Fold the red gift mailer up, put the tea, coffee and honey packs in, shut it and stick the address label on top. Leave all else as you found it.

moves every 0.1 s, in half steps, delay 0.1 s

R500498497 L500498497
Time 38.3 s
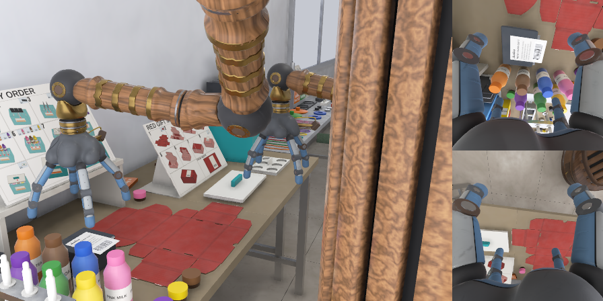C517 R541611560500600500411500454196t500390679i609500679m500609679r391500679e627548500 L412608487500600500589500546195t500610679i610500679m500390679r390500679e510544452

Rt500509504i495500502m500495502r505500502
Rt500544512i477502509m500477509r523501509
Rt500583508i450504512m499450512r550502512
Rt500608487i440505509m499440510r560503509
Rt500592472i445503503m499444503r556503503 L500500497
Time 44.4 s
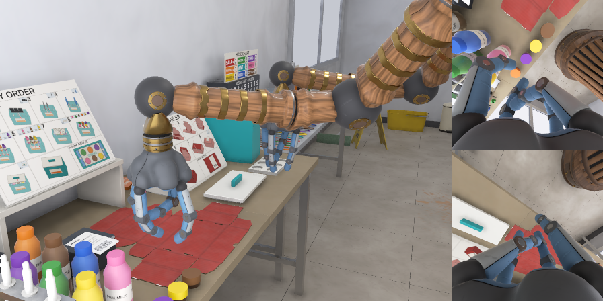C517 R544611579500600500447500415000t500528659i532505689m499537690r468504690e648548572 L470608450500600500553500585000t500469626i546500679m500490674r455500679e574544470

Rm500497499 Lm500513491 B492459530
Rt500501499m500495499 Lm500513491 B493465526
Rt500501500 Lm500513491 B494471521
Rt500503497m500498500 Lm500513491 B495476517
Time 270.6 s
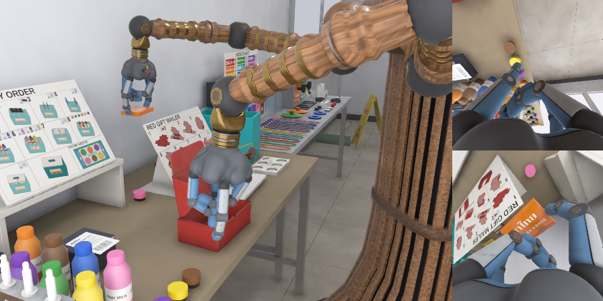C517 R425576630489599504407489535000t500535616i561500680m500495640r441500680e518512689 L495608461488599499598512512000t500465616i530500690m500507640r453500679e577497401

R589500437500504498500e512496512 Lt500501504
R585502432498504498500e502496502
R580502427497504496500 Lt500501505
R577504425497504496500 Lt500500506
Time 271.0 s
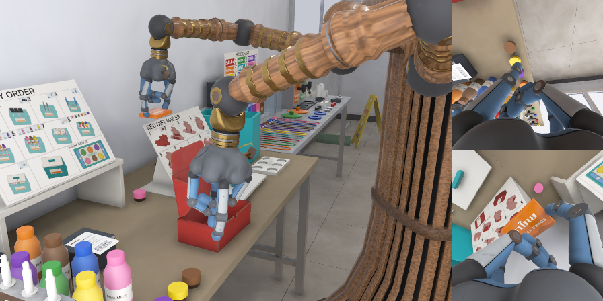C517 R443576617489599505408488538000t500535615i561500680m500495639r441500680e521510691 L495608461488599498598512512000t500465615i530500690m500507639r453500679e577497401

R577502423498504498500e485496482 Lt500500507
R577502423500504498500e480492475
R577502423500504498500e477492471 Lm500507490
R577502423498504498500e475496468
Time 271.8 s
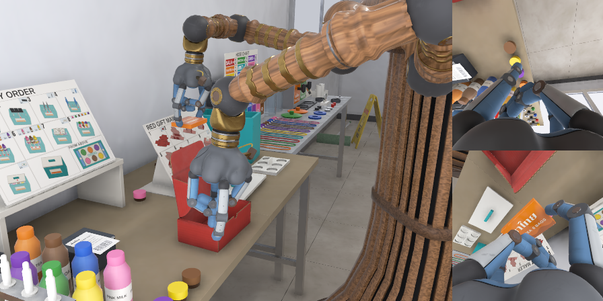C517 R476577584491599505411489544000t500535615i561500680m500495639r441500680e512506679 L495609461488599498598512512000t500465615i530500690m500507639r453500679e577497401

R568508420498504500500 Lt500500506
R560516416 Lt500500507
R551522413500502498500
R539532411e455512410
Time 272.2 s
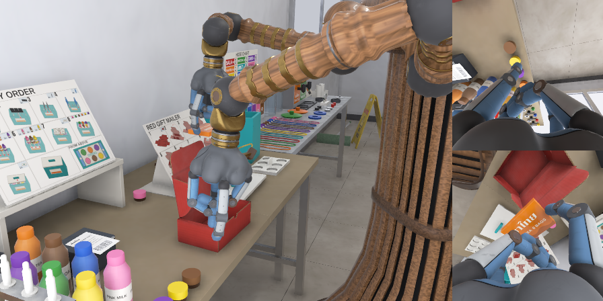C517 R489580566490599506412489547000t500535615i561500680m500495640r441500680e503506663 L495609461488599498598512512000t500465615i530500690m500507639r453500679e577497401

R530540410e459516407
R524554421 Lt500501505
R518572436 Lt500501504
R510588462e479556457
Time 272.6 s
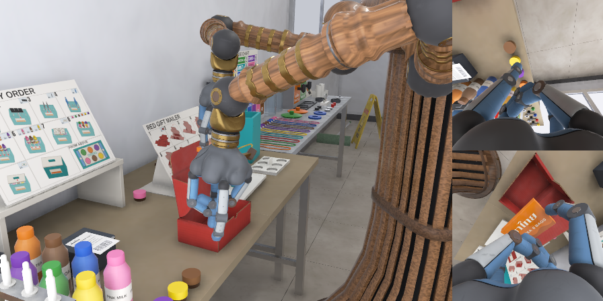C517 R495591547491599506412489547000t500535615i561500680m500495640r441500680e495512645 L495609460488599499598512512000t500465615i530500690m500507640r453500679e577497401

R504598485e487558482 Lt500501505
R500602500e493560491 Lt500500506
R499602504e493564497 Lt500500507
R499594506e496562499
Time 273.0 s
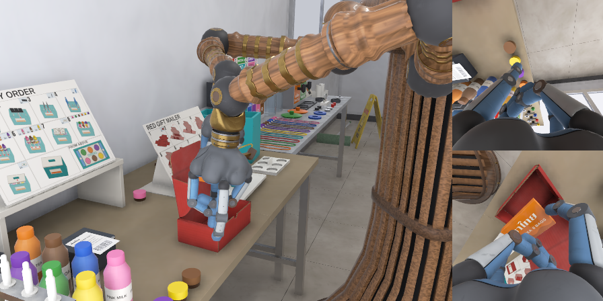C517 R496613543492599506412490547000t500535615i561500680m500495639r441500680e493524641 L495609461488599499598512512000t500465615i530500690m500507639r453500679e577496401

R499582504e500552498 Le494506503
R501562504e500542500
R498532502e500522502 Lt500501505
R501516504 Lt500501504
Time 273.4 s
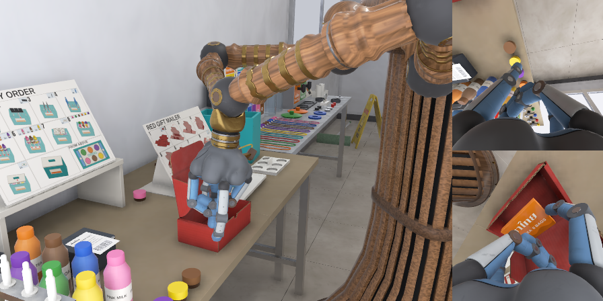C517 R495629543492599506412490547000t500535615i561500680m500495640r441500680e493533640 L495609460488599499598512512000t500465615i530500690m500507640r453500679e577496401

hold
Lt500501505
Lt500500506
Lt500500507
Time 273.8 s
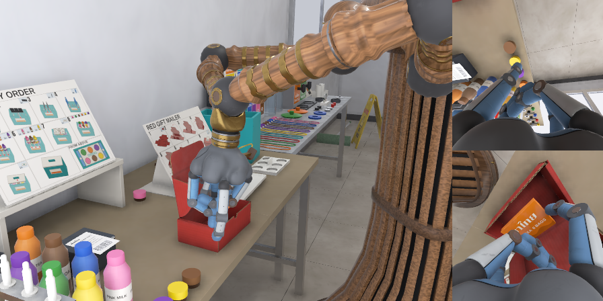C517 R495630544491599505412490547000t500535615i561500680m500495639r441500680e493533640 L495609460488599499598512512000t500465615i530500690m500507639r453500679e577496401

hold
hold
R501498504
Lt500501505
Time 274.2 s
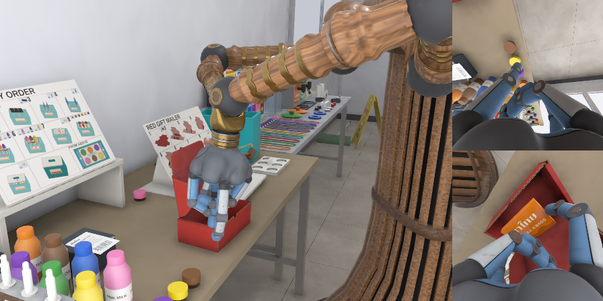C517 R495630544491599505412490547000t500535615i561500680m500495640r441500680e493533640 L495609460488599499598512512000t500465615i530500690m500507640r453500679e577496401

hold
hold
R497534507
R493568509500498500500e502540500 Lt500501506
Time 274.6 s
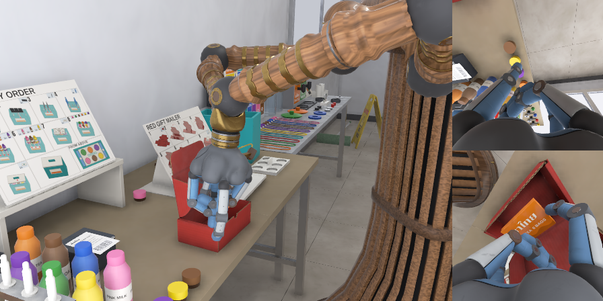C517 R495631544491599505412490547000t500535615i561500680m500495639r441500680e493535641 L495609460488599499598512512000t500465615i530500690m500507639r453500679e577496401

R493582509e503548493 Lt500500507
R493576505e503544493
R497560505e503538495
R501538504e503528495
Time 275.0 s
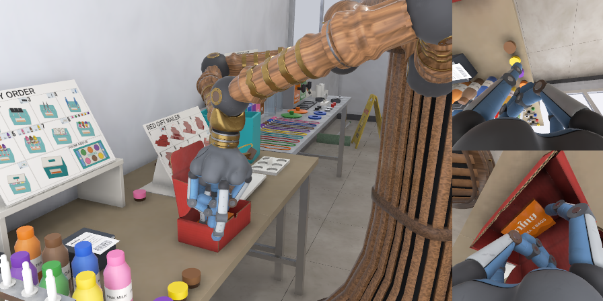C517 R493648545492599506412490546000t500535615i561500680m500495640r441500680e494544639 L495609460488599499598512512000t500465615i530500690m500507639r453500679e577496401

R502518502e502514498 Lt500501505
hold
hold
hold
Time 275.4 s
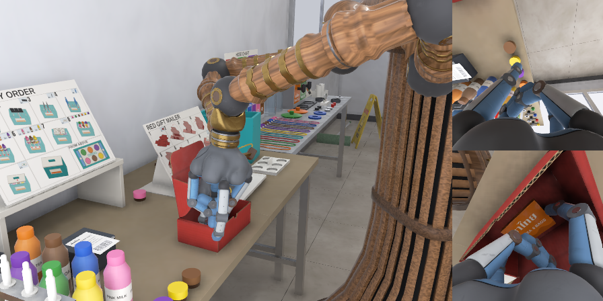C517 R493652545491599505412490546000t500535615i560500680m500495640r440500680e494546639 L495609460488599499598512512000t500465615i530500690m500507639r453500679e577496401

Rt500499506i507500500r493500500 Lt500501506
Lt500500507
Ri508500501r492500501
Rt500499505i504500500m500496495r496500500
Rt500499504i501500499r499500499 Lt500501507
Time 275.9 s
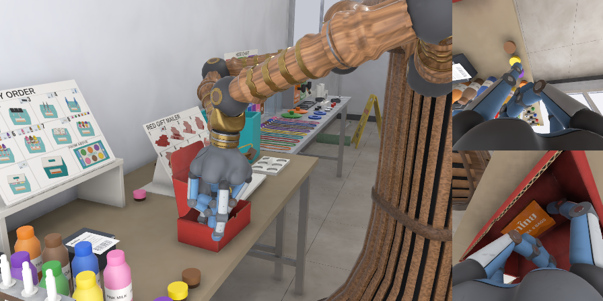C517 R493652545491599505412490546000t500536615i568500681m500495639r433500681e494545639 L495609460488599499598512512000t500465615i530500690m500507639r453500679e577496401

Ri500500499r499500499 Lt500501505
Rt500499506i499500499r500500499
Rr500500499
hold
Lt500501506
Rt500499505 Lt500500507
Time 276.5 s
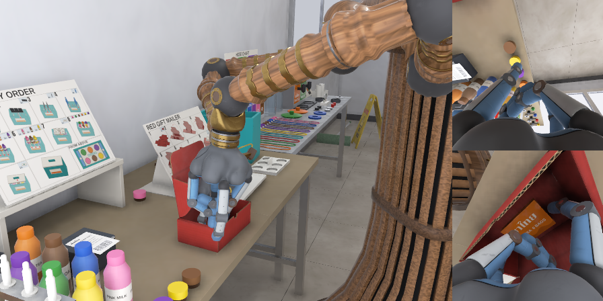C517 R493652545491599505412490546000t500536615i567500679m500495640r433500679e494545639 L495609460488599499598512512000t500465615i530500690m500507639r453500679e577496401

Rt500499504m500496495
R502494502
R506470499t500499506 Lt500501507
R510444496 Lt500501505
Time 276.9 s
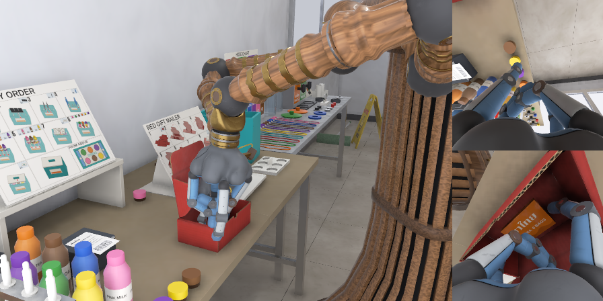C517 R493651545491599505412490546000t500535615i567500679m500495640r433500679e494544640 L495609460488599499598512512000t500465615i530500690m500507640r453500679e577496401

R511430494e496464499
R509426494e494456503
R508414497500500498500t500499505e497452505
R506400499t500499504e500446510 Lt500501506e494504501
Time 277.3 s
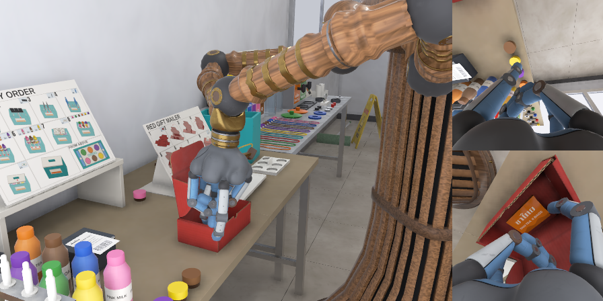C517 R495635544491599505412490546000t500536615i567500679m500494639r433500679e493535641 L495609460488599499598512512000t500465615i530500690m500507639r453500679e578497401

R504390499497500496500m500496495e502440512 Lt500501507e492504501
R502392502t500499506e504444512
R502392502499500496500e505442507 Lm500507490
R503392504499502496500e506448513
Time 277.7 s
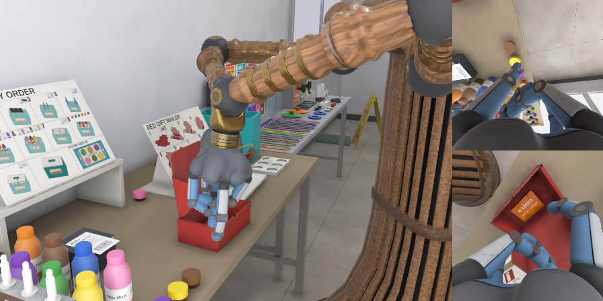C517 R496612543493600504412492546000t500535615i567500679m500495640r433500679e494521643 L495609460488599499598512512000t500465615i530500690m500507639r453500679e578497401

R498394514499502496500e510450525 Lt500501505
R495400533499500496500t500499505e516452538
R489416558t500499504e525458555
R482432580e532468576
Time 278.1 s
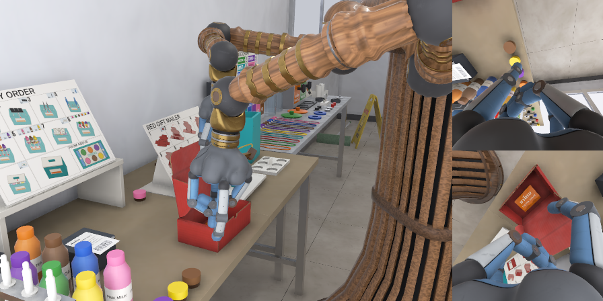C517 R495590548495600503412494547000t500535615i567500679m500494639r433500679e498510652 L495609460488599499598512512000t500466615i530500690m500507639r453500679e577497401

R478450594t500499507e538484587 Lt500500506
R478462603e545490590 Lt500500507
R480474604e548496590
R480480604t500499506e552498585
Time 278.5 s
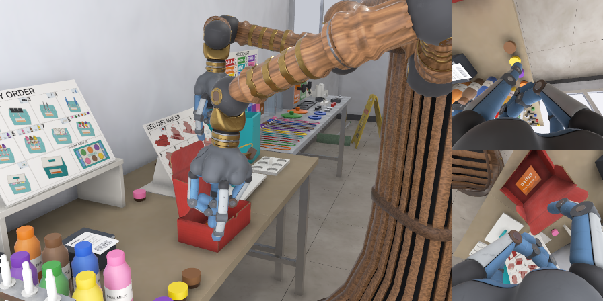C517 R490579568495600502412495547000t500536615i567500679m500494640r433500679e508507673 L495609461488599499598512512000t500465615i530500690m500508639r453500679e577497401

R480488606502498498500t500499505e556504584
R481492608t500499505e559508582 Lt500501505
R483496608500498500500e562510575
R483498608500498502500t500499507e563512569
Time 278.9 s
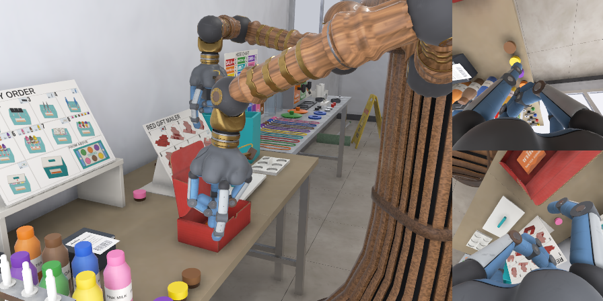C517 R485577591496600502411496546000t500535615i567500679m500494640r433500679e522508692 L495609461488599499598512512000t500465615i530500690m500507639r453500679e577497401

R483498608502496502500e565512565
R482498606e564512559 Lt500500506
R484498606502498500500e563512553 Lt500500507
R484496606502498500500t500499505e562510547
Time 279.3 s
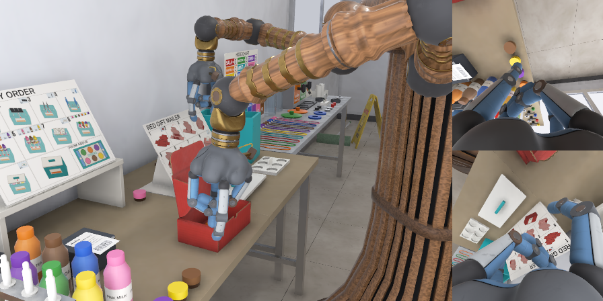C517 R481577615495600502410495543000t500536615i567500679m500494639r433500679e537511706 L495609461488599499598512512000t500465615i530500690m500508639r453500679e577497401

R482498606502498500500e559512541
R482498606502498500500e556510536
R482496606t500499507e554510532 Lt500501505
R484496606500498502500e551510526
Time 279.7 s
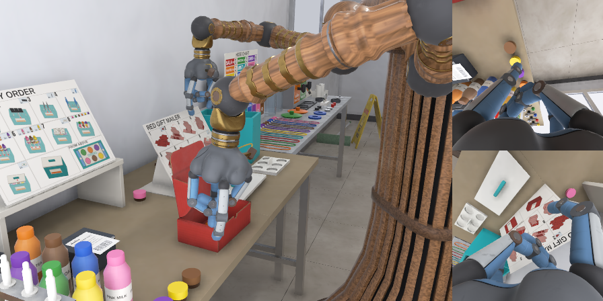C517 R477577638496600502409496542000t500536615i567500679m500494640r433500679e552514715 L495608461488599499598512512000t500465615i530500690m500507640r453500679e577497401

R484498604500496502500e546512523
R484498606e539510518
R482496606502498500500t500498505e535506515 Lt500501506
R482496604502498500500t500499505e532504513 Lt500500507
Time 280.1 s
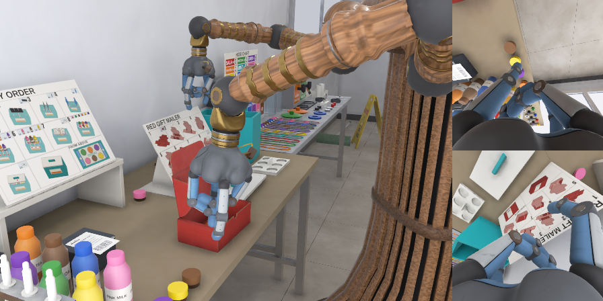C517 R473576662496600501408496540000t500536615i567500679m500494639r433500679e563516720 L495608461488599498598512512000t500465615i530500690m500508639r453500679e577497401

R482498604502498502500t500499505e526506510
R478498603502498502500t500499507e515504506
R467498596e496502499
R451498589e474506492 Lt500501505
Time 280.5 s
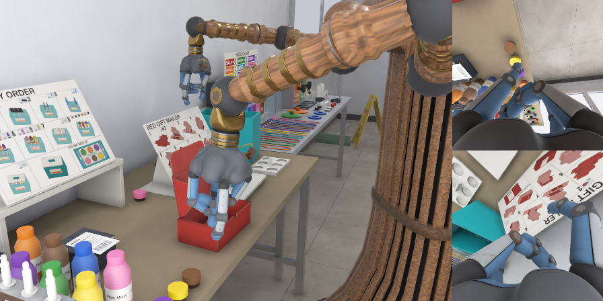C517 R467576685496600501408496538000t500536615i567500679m500494640r433500679e567517722 L495608461488599498598512512000t500465615i530500690m500507640r453500679e577497401

R433500577502502502500e451506483
R419504565502504502500t500499505e437502475
R412504558e424498467
R411508552504504501500t500499505 Lt500501506
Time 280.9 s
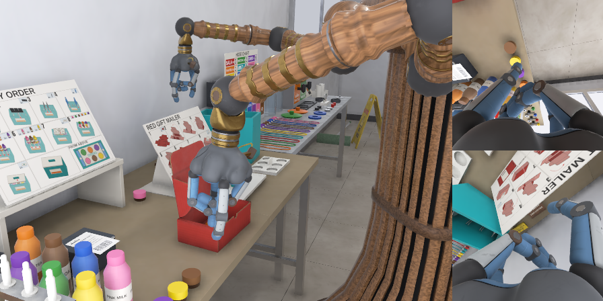C517 R452577702496600501408496539000t500536615i567500679m500494639r433500679e555518718 L494609461488599498598512512000t500465615i530500690m500507639r453500679e577497401

R418526545504506501500t500499507 Lt500500507
R431552539503506504500
R453576526503506504500e454538475
R477596510502506502500e473548486 Le496502501
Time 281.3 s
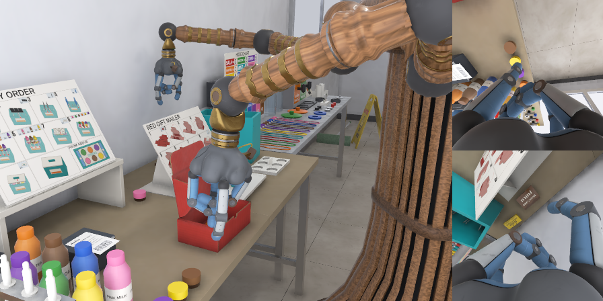C517 R436586713497600501410496543000t500536615i567500679m500494640r433500679e542524711 L494609461488599498598512512000t500465615i530500690m500507639r453500679e577497401

R492604499503506504500t500498505e487554494 Lt500501505
R497606494503504504500t500499505
R499606496502504502500t500499505
R497604496502504502500t500499507
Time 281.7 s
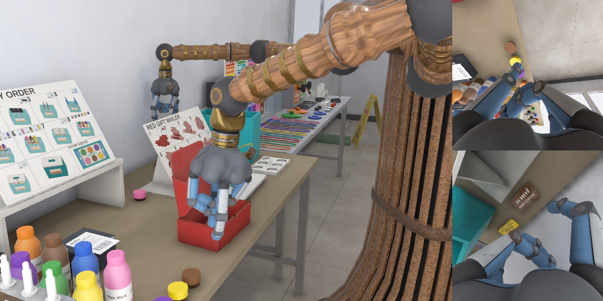C517 R433609714496600502411496546000t500536615i567500679m500494640r433500679e541536710 L495608461488599498598512512000t500465615i530500690m500507639r453500679e578497401

R501602496500504502500e490552487 Lt500501506
R505596495500504502500 Lt500500507
R512582496
R515568494t500499505
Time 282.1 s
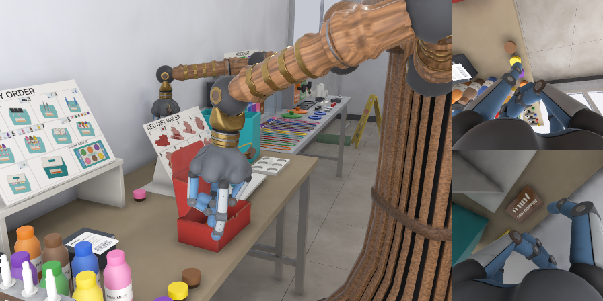C517 R433631713496600502413496549000t500536615i567500679m500494639r433500679e540548708 L494608461488599498598512512000t500465615i530500690m500508639r453500679e577497401

R513544494
R509524494m500496495 Lt500501505
R506508497t500499507
R504500497
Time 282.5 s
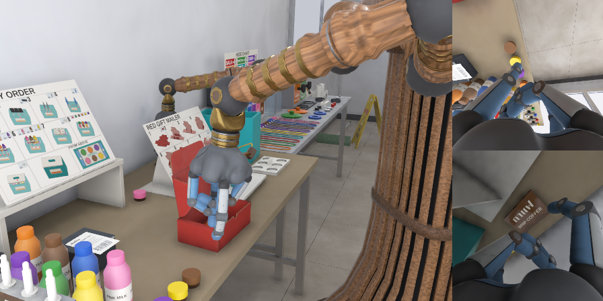C517 R435641712496600502413495549000t500536615i567500679m500494640r433500679e542552708 L495608461488599498598512512000t500465615i530500690m500507639r453500679e577497401

hold
Lt500501506
Rt500498505 Lt500500507
Rt500499505
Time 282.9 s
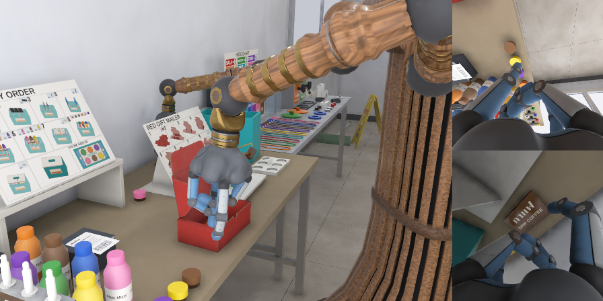C517 R435641712496600503413495549000t500536615i567500679m500494639r433500679e542552708 L495608461488599498598512512000t500465615i530500690m500508639r453500679e577497401

R501496496t500499505
R503494495t500499507
Lt500501505
hold
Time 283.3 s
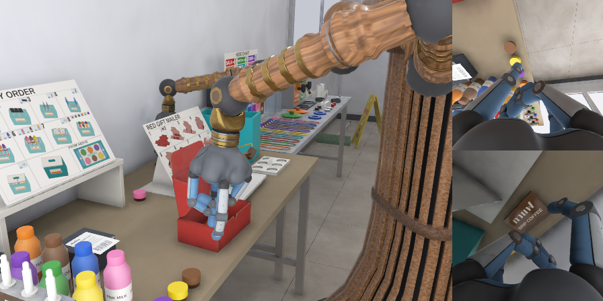C517 R436640712496600503413495549000t500536615i567500679m500494640r433500679e542552708 L495609461488599498598512512000t500465615i530500690m500507640r453500679e577497401

R502498498
Rt500499505e491494495
Lt500501506
Lt500500507
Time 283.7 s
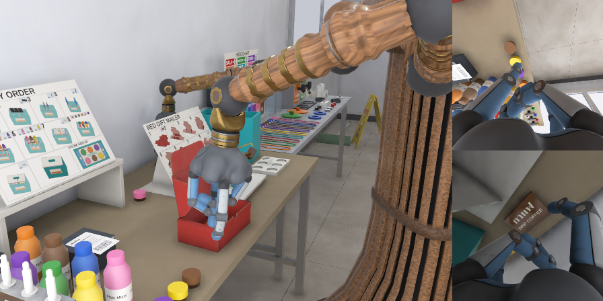C517 R435640712496600503413495549000t500536615i567500679m500494639r433500679e542551708 L495609461488599498598512512000t500465615i530500690m500508639r453500679e577497401

Rt500499507i507500500r493500500
hold
Rr493500500
Ri503500500r497500500 Lt500501505
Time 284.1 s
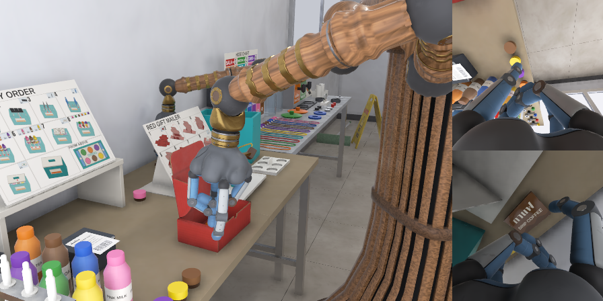C517 R435640712496600503413495549000t500536615i572500679m500494640r427500679e542551708 L495608461488599498598512512000t500465615i530500690m500507639r453500679e577497401

Rt500498505
Rt500499505
Rt500499505
Rt500499507 Lt500501506
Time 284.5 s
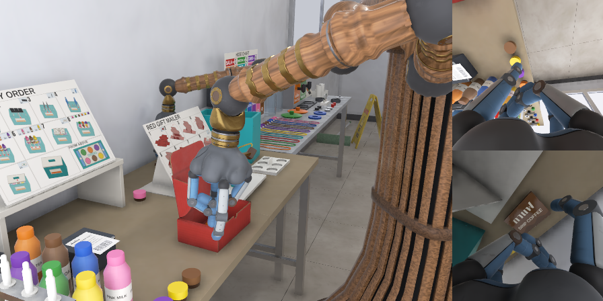C517 R435641712496600503413495549000t500536615i574500679m500494640r426500679e542551708 L495608461488599498598512512000t500465615i530500690m500508639r453500679e577497401

Lt500500507
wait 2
R504528497t500499505
R503558495500498500500 Lt500501505
R501558496
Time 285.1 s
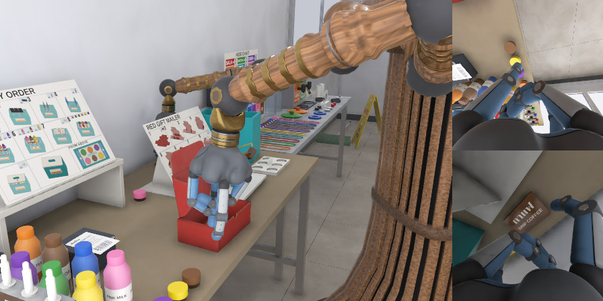C517 R436645711496600502413495548000t500536615i574500679m500494639r426500679e541555707 L495608461488599498598512512000t500465615i530500690m500507639r453500679e577497401

R502536500t500499507
R504514499
Lt500501506
Lt500500507
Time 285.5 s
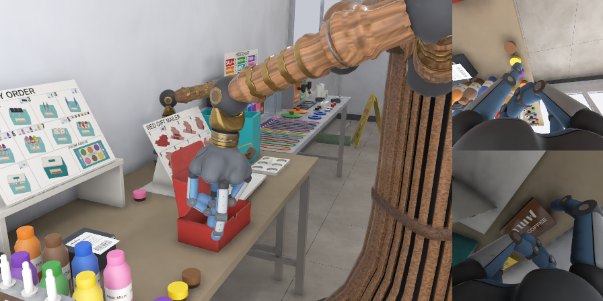C517 R436652711496600502412495548000t500536615i574500679m500494640r426500679e541558705 L494609461488599498598512512000t500465615i530500690m500508639r453500679e577497401

Rt500498505
Rt500499505i492500500r508500500
R502498498t500499505i493500500r507500500
Rt500499507i493500500r507500500 Lt500501505
